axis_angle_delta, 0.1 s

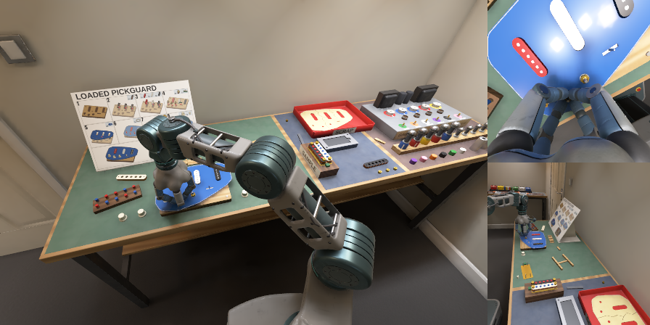R 453 352 44, 0 0 -100, -93 -38 0, 9, tips 0 -13 157, 11 0 156, 0 15 157, -17 0 157. Base. Head -3 44. Camera 21 159 613, 72 -3 -69, -5 -100 0

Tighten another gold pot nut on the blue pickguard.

position: 0.1 0.1 -0.3; rotation: 0.00 0.00 -1.00 30.2; gripper: 0.0; thumb: 0.0 0.5 -0.2; index: -0.7 0.0 -0.4; middle: 0.0 -0.9 -0.4; ring: 0.9 0.0 -0.4
base: 0.0 0.0 0.0
head: 0.1 0.0
